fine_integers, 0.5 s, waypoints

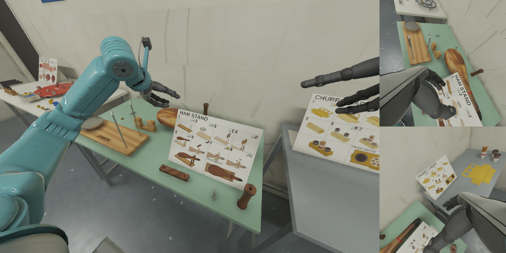R 523 -118 496, 50 55 -67, 36 -83 -42, 96, tips 15 -12 123, 21 106 124, 4 106 125. L 519 296 401, 66 -54 -53, -15 -78 61, 55, tips 15 -12 124, 21 -82 125, 4 -82 126. Base. Head 26 37. Camera 147 38 615, 72 35 -61, 43 -90 0
52316,-11783,49583,-24427,-2867,-8267,9600,1501,-1201,12308,2122,10563,12425,404,10632,12533,51931,29637,40078,22895,1295,9352,5506,1476,-1197,12449,2116,-8221,12539,427,-8185,12575,0,0,0,4500,6497

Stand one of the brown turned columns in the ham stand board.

52305,-11804,49589,-24425,-2866,-8267,9600,1500,-1198,12309,2123,10560,12426,403,10630,12534,47940,15529,27706,23551,-5167,9618,5492,1484,-1171,12448,2129,-8192,12527,431,-8191,12570,-3,-23,-1,4489,6497
